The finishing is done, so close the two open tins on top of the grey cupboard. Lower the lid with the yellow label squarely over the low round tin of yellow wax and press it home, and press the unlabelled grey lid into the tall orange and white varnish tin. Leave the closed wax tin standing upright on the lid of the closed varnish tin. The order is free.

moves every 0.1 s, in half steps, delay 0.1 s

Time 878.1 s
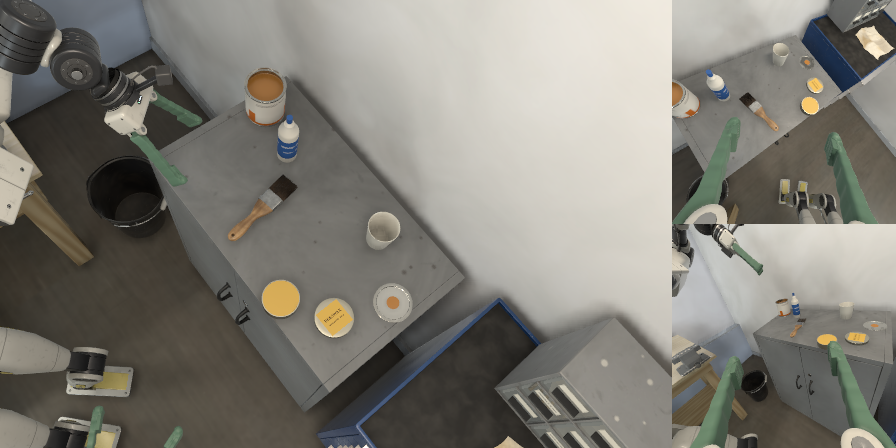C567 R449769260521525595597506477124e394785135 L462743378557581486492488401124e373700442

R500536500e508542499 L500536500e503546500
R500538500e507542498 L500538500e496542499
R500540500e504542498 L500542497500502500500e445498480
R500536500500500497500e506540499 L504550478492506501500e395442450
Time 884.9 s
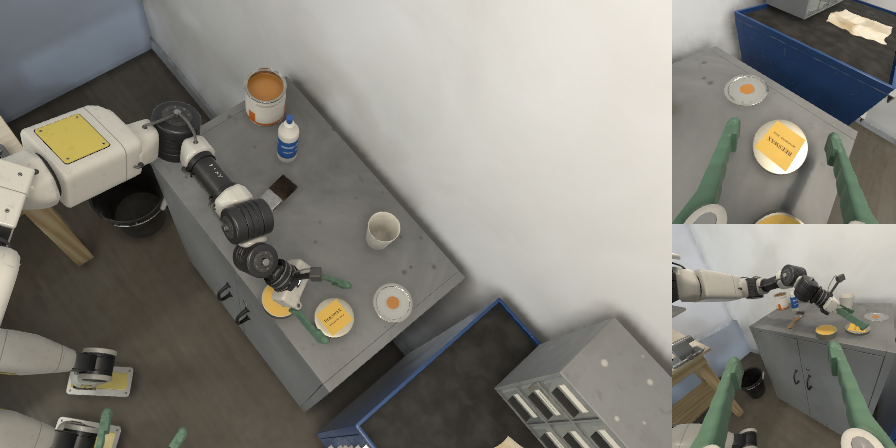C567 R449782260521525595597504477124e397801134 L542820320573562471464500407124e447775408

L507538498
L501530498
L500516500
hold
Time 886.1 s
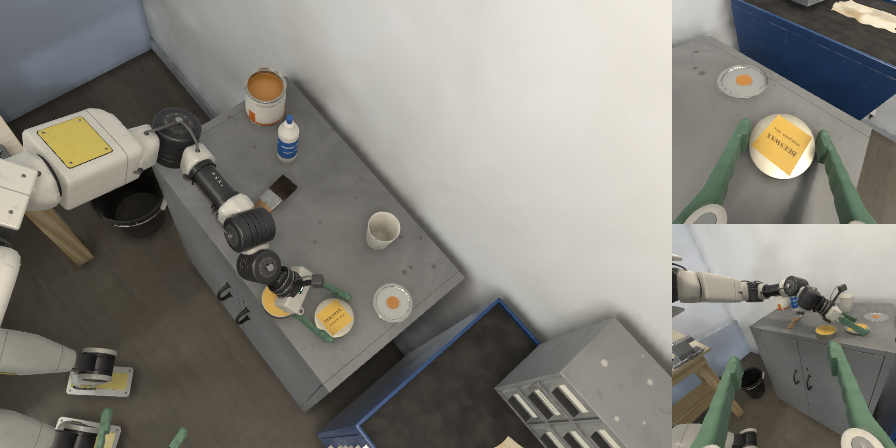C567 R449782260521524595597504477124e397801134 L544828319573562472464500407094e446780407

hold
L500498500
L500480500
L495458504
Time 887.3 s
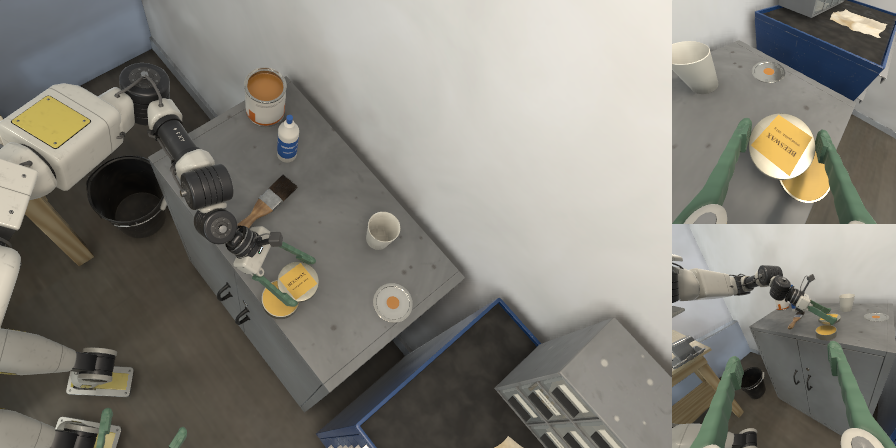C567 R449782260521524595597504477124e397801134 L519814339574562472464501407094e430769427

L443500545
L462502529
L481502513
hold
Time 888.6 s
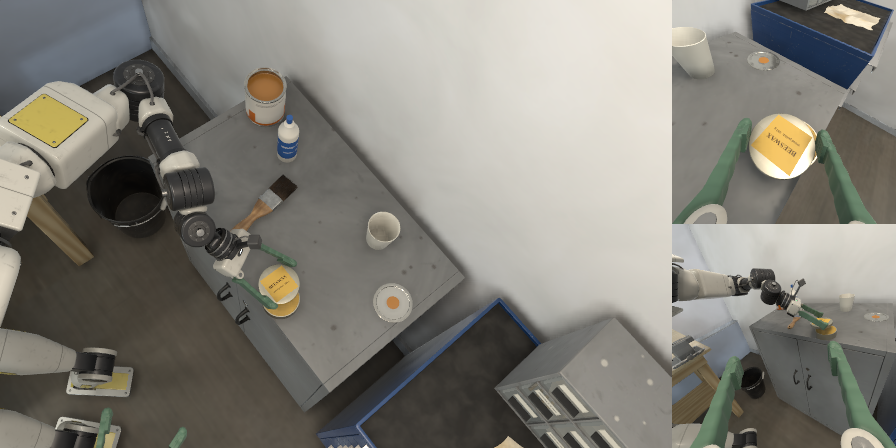C567 R449782260521525595597504477124e397801134 L511817334573562472463500407094e426769429

L505518476
L500522493
L498522499
L500522500500500500514
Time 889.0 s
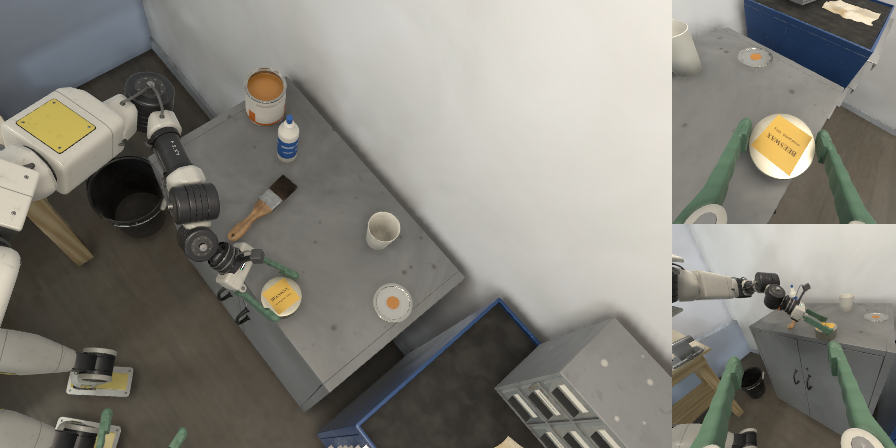C567 R449782260521525595597504477124e397801134 L512821329573562472464501407094e431773424

hold
L499516502
hold
hold
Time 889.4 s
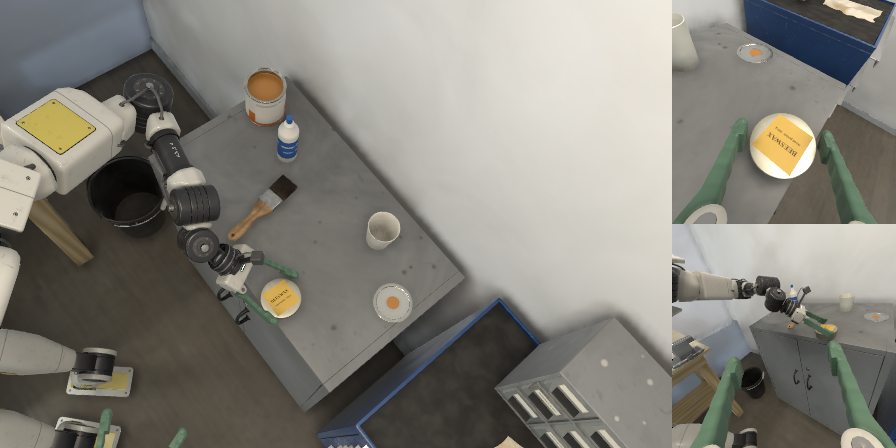C567 R449782260521524595597504477124e397801134 L512823329573562472464500407108e430774425

hold
L498496499
L498490499
L498482499
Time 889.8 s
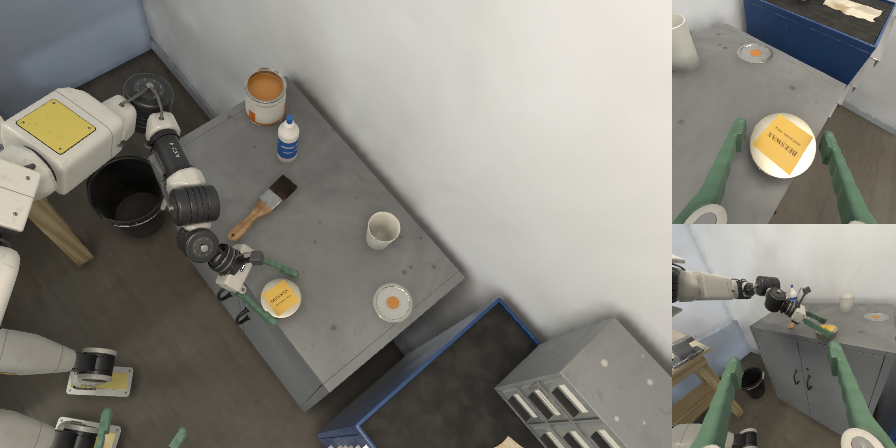C567 R449782260521524595597504477124e397801134 L512823329573562472464501407108e430774425

L497480500
L497482500
L497488500
L500496500
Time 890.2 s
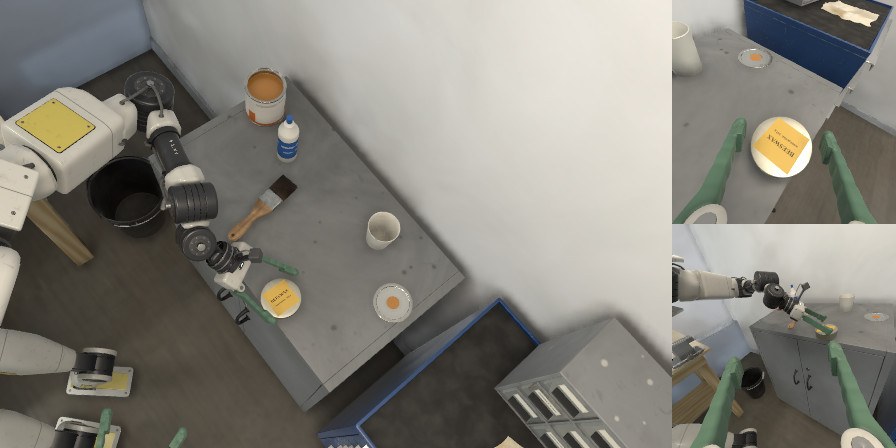C567 R449782260521524595597504477124e397801134 L511819329573562472464500407108e432772424

hold
L500500500500500500460
L500500500500500500460
L500500500500500500460
L500500500500500500460
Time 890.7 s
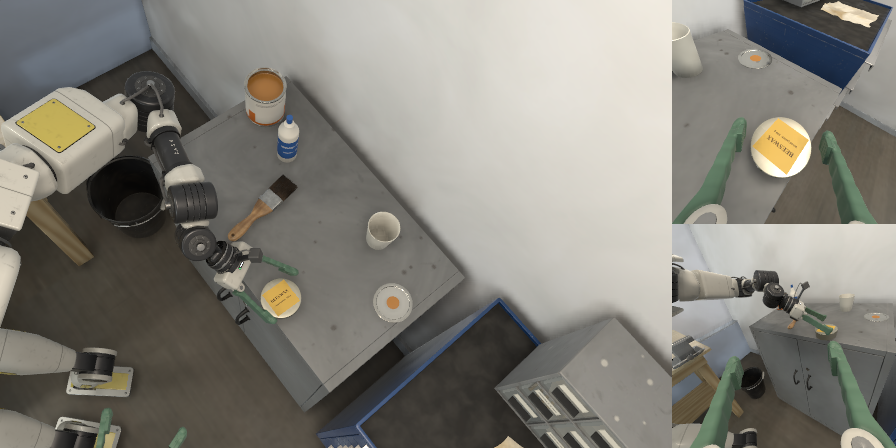C567 R449782260521524595597504477124e397801134 L511818329573562472464500407106e432772424

L500500500500500500468
hold
hold
hold
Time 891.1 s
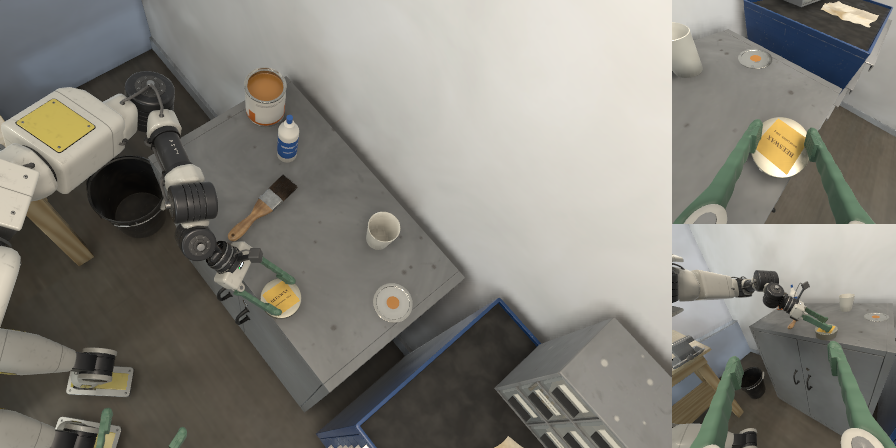C567 R449782260521524595597504477124e397801134 L511818329573562472464500407064e432772424

L500502500
L500510500
L500520500
L500524500
L500530500
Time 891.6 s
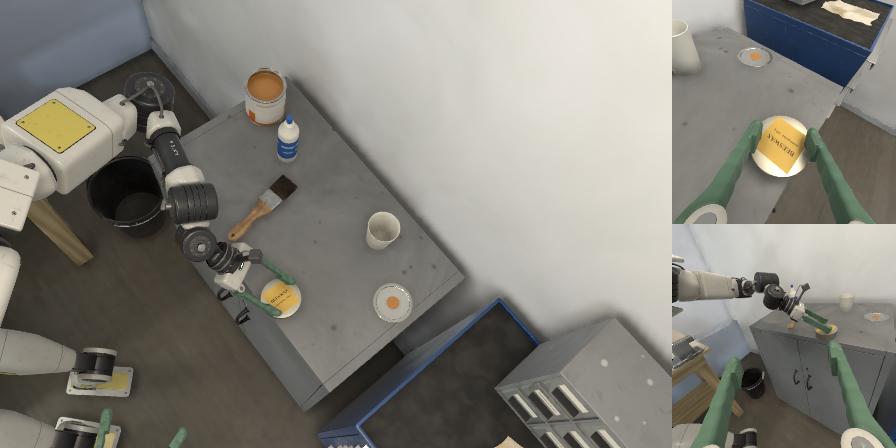C567 R449782260521524595597504477124e397801134 L511820329573562472464500407064e431773425

L500540500
L499548502
hold
L502548501
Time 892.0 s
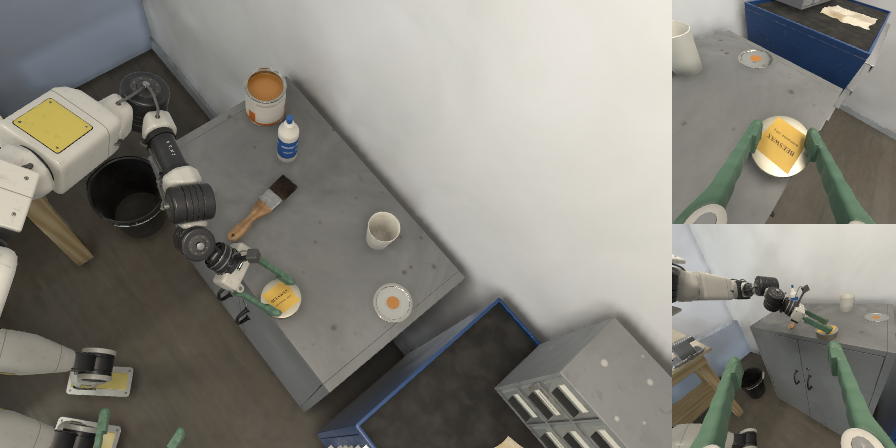C567 R448781260521524595597504477124e397801134 L511820329575560471464500407064e429775425

hold
hold
R507502498 L500526500
R506502495 L503504500502500507540
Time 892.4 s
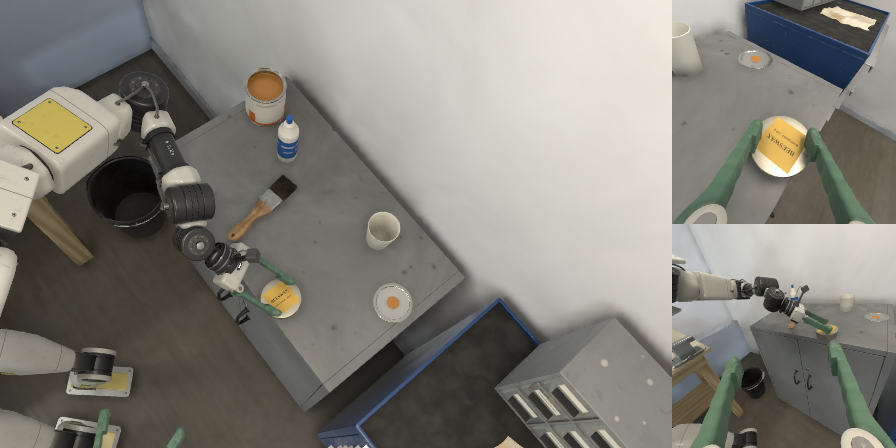C567 R448782260521524595597504477124e397801134 L511820329575560471464500407064e429775426

R501500488 L516476502501496506540
R495498484 L534450505502488501540e552468469
R490500476 L557458507502478501540
R491500469 L580484509500468500540
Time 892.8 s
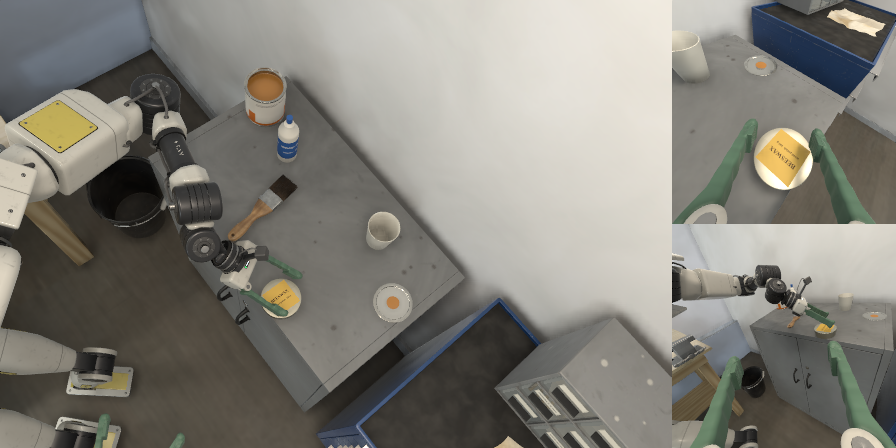C567 R448782257521525595597504477124e395800132 L516814330575562476470500405084e435771422

R495500466 L593500511501464498533
R493500465 L595502512501464498500
R489500465 L592502513501464498500
R488500462 L591500512501464498500
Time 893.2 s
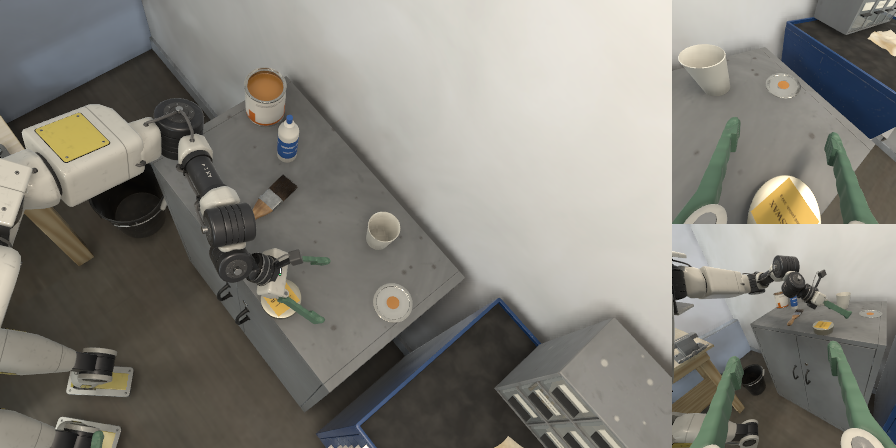C567 R447782249521525595597504477124e387796126 L536813332579562496495500400124e449771408

R490502460 L589500511501464498500
R491502461 L591502512501464498500
R490500463 L591502512501464498500e545484411
R492500464 L591502512501464498500e542478409
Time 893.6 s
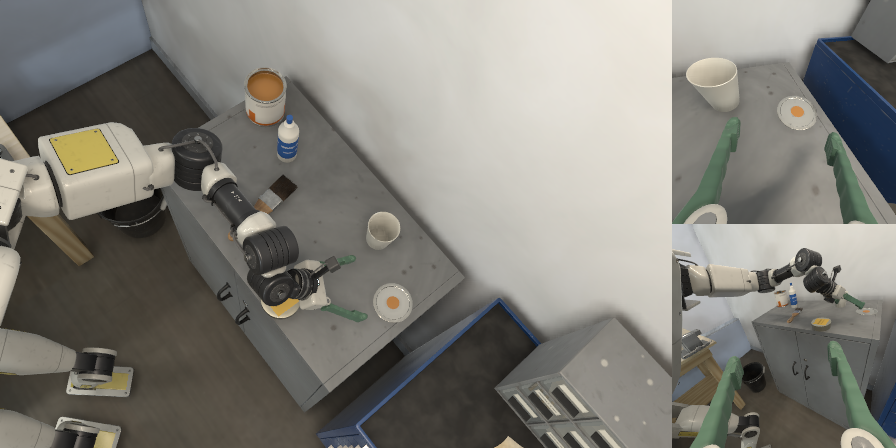C567 R444782241521525595597504477124e376790120 L556814335577562517522500402124e461770390

R492500467 L586498511501466498500e535484409
R491502471 L582500510500468497500e525496409
R494500478 L575502510500470497500e518500414
R497500483 L565502510502474497500e513498418
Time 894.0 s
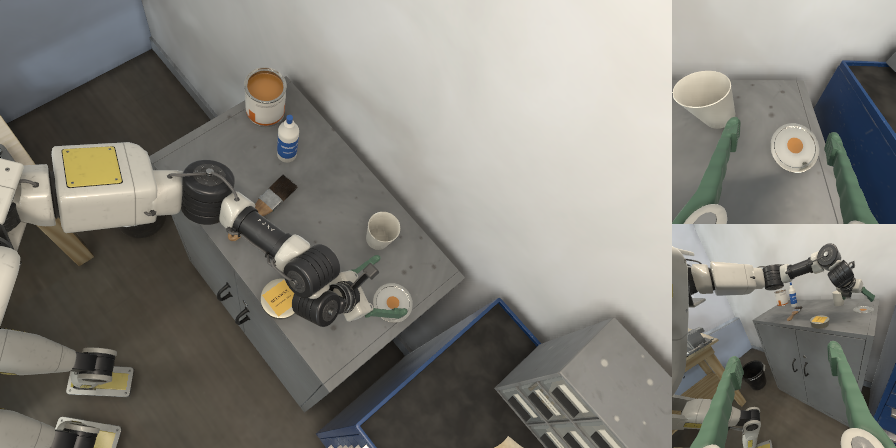C567 R442782234521525595597504477124e368783116 L574814337570562536545500411124e468767370

R497500488 L560500509502476497500e512488419
R497500488 L551500508500480497500e508484421
R497500490 L539500504500486497500
L522498504501492496500
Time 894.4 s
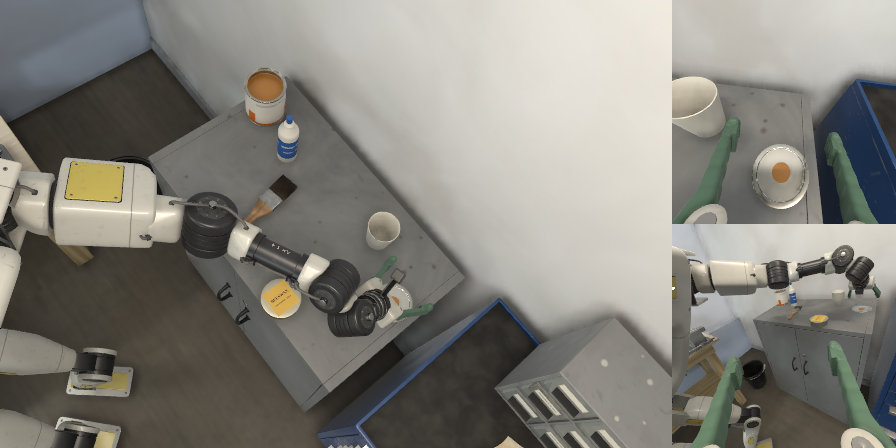C567 R442782231521525595597504477124e364780115 L586814339563562548560500420124e471764350

hold
L503500502
hold
hold
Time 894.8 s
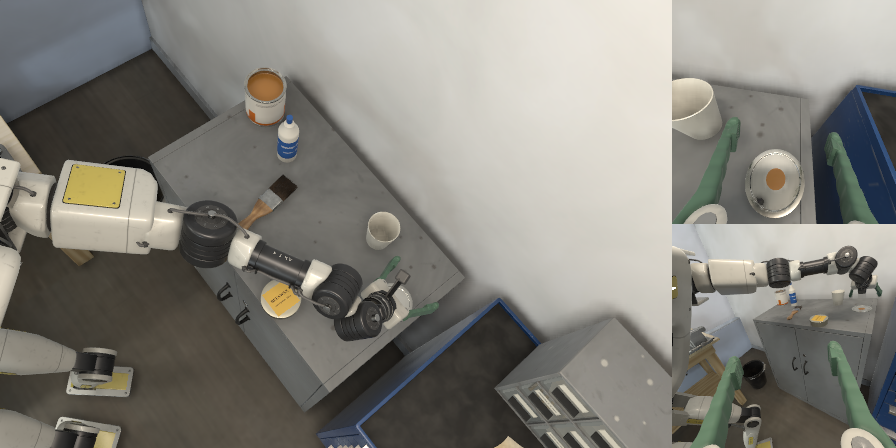C567 R442782231521525595597504477124e363780115 L588814339563560549562500421124e471762345

L508520506500500500460
L516540512500500500460
L519550514500502500460
L519552511500502500460
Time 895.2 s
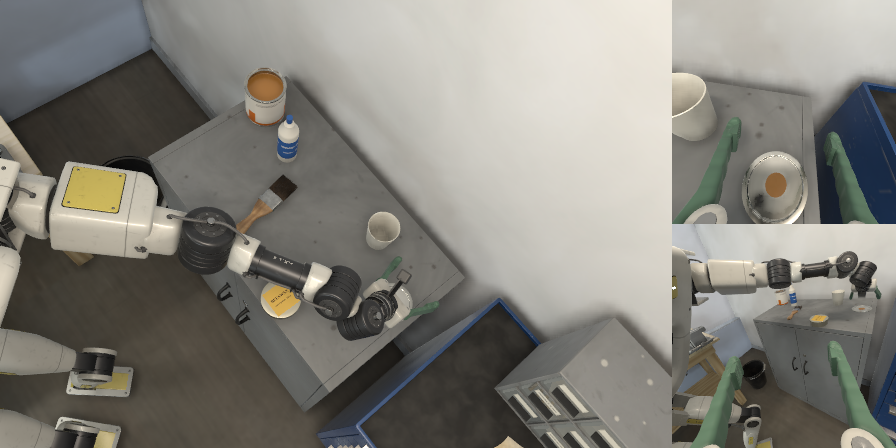C567 R442782231521525595597504477124e363780115 L590820341563560549562500421117e471763342

L511546508501500498460e490520460
L502534501501500498460e492528487
L492520494500500500460e497530525
L482508484500500500472
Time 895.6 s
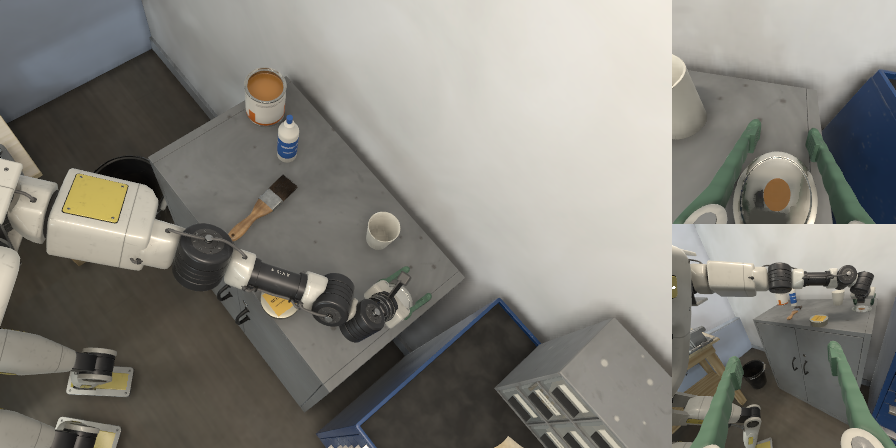C567 R442782231521524595597504477124e363780115 L592828342563560549562500421062e469767335

L471508476
L462508467
L446508458
L432508450
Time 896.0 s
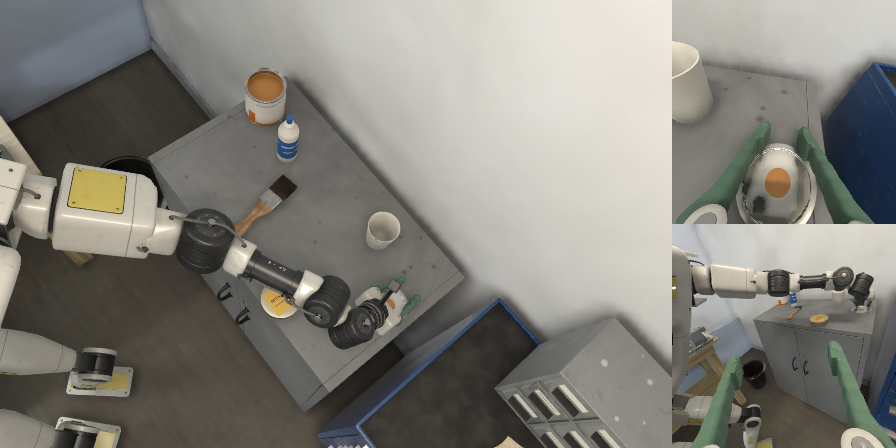C567 R442782231521525595597504477124e363780115 L586828337563559550562500421040e469773345

L426508446
L423508443
L423508443498498503500
L424508442498498503500
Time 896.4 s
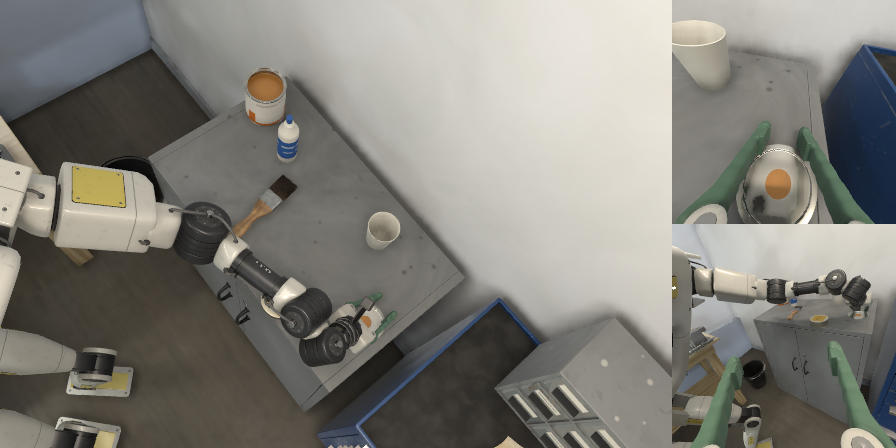C567 R442782231521524595597504477124e363780115 L570828326564560549561500421040e466782353

L420508439
L420508439496496505500
L424508442
L427506444496496505500
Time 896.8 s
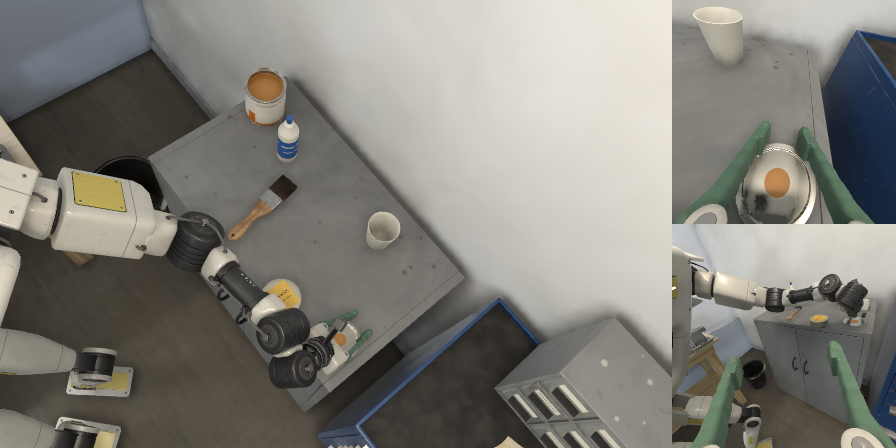C567 R441782231521525595597504477124e363780115 L555828315563560550562500421040e461791351

L441506455
L458506467
L477506481498498503500
hold
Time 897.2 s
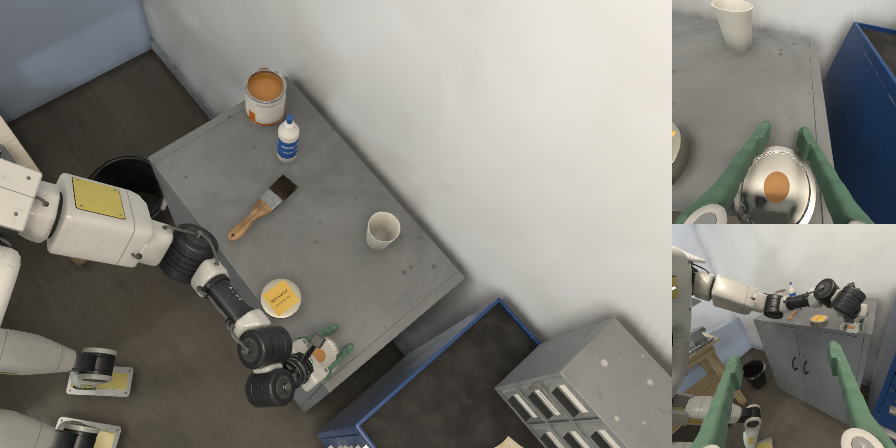C567 R441782231521525595597504477124e363780115 L545828307562561550563500422040e458798346

hold
hold
hold
L495508496
R501496498
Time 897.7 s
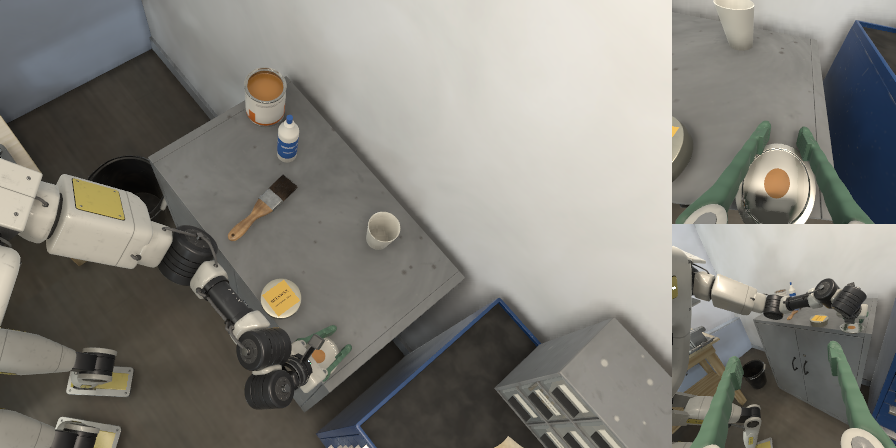C567 R441782231521525595597504477124e363780115 L545828307561562550563500423040e457798345

R500486500e498486499 L497510498e496492502
R500478500e497476500 Le493480502
R500472500e499470502 Le493472500
R500468500500500500500e499468502 Le493470500
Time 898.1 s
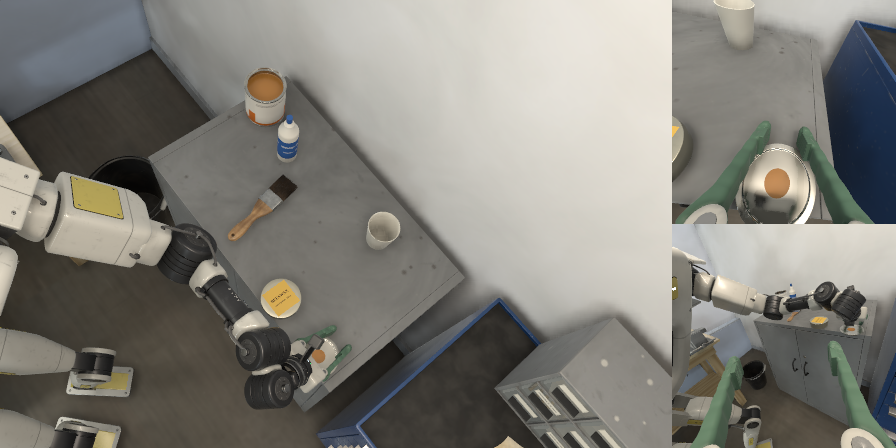C567 R441779231521524595597504477124e363777115 L544828307561562550563500423040e457796346

R500464500e499464502 Le493466500
R501464498e499462502 L497510498e491462499
R503466500e499464502 Le491462496
R502468501e499466502 Le492464494
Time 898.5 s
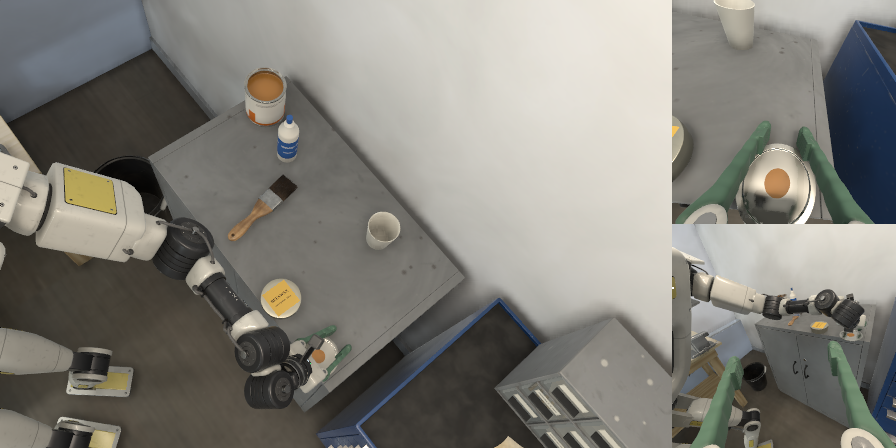C567 R441771231521524595597504477124e363769115 L544828307561562550563500423040e456787346

R500472500e499470502 L498508496e494470495
R501480498e499478502 Le494478495
R503490500e500486500 L498506496
hold
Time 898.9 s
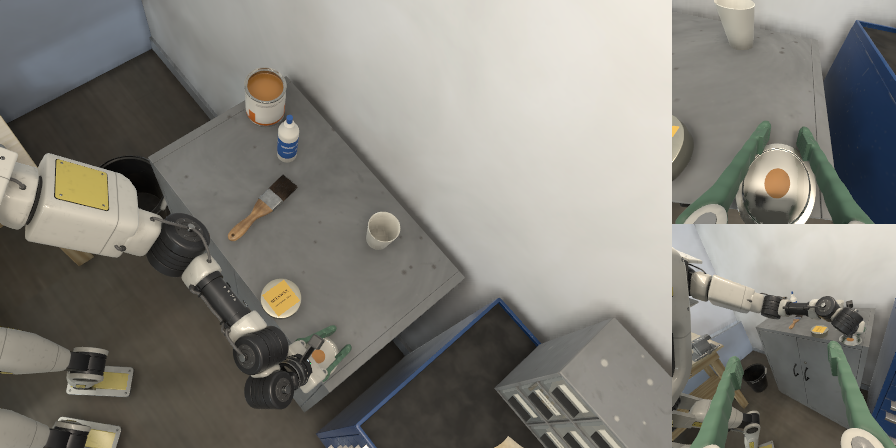C567 R441765231521524595597504477124e363763115 L544828307561562550564500423040e455780345

hold
hold
hold
L488506489
L479504482
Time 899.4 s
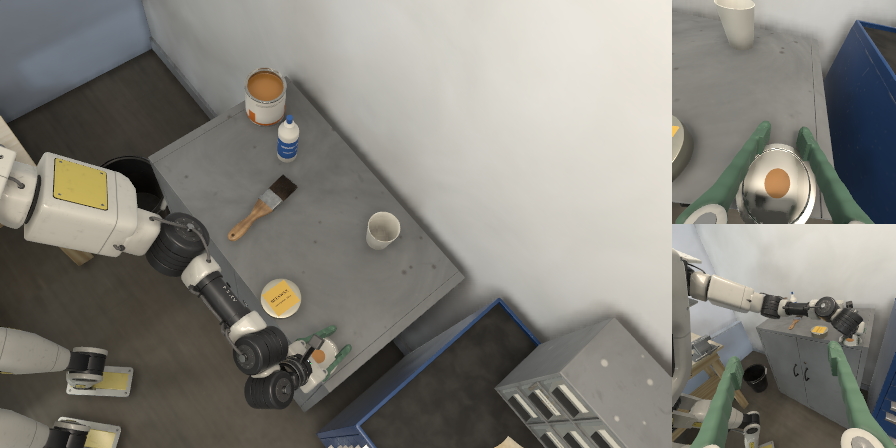C567 R442764231521524595597504477124e363762115 L544828307561562550564500423040e454779345

L474504478
R498500499 L474502478
L483502485
L492502494499500502540
